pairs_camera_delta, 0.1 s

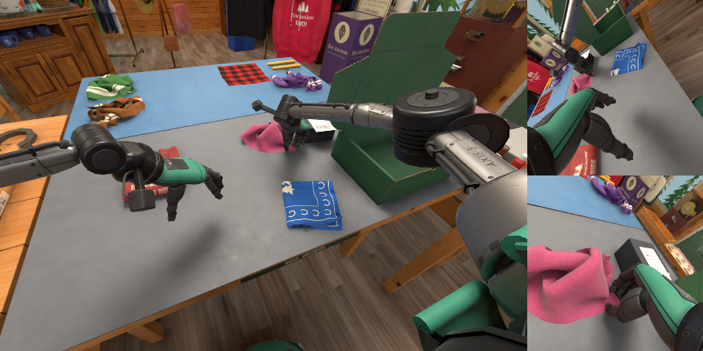R 93 -112 794, -3 67 74, 50 -63 60, 21, tips 15 27 125, 21 63 125, 4 63 125, -13 63 122, -28 66 109. L -147 62 487, -5 69 72, -79 41 -45, 96, tips 15 10 124, 21 -100 126, 4 -104 125, -12 -105 122, -28 -103 103. Base. Head -23 40. Camera 505, 5 -69 -72

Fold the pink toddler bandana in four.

R: position x=+1 y=+3 z=+3 rotation rx=+0.1 ry=+0.2 rz=-0.2 grip=-9 thumb thumb_x=+0 thumb_y=+6 thumb_z=+0 index index_x=+0 index_y=-5 index_z=+0 middle middle_x=+0 middle_y=-5 middle_z=+0 ring ring_x=+0 ring_y=-5 ring_z=+0 little little_x=+0 little_y=-6 little_z=+0 | L: position x=+0 y=+0 z=+1 rotation rx=-0.1 ry=+0.0 rz=+0.0 thumb thumb_x=+0 thumb_y=+0 thumb_z=+0 index index_x=+0 index_y=-4 index_z=-2 middle middle_x=+0 middle_y=+0 middle_z=-1 ring ring_x=+0 ring_y=+1 ring_z=+0 little little_x=+0 little_y=+0 little_z=+0 | base forward=+0 left=+0 turn_left=+0.0 | head pan=+0.2 tilt=+0.1
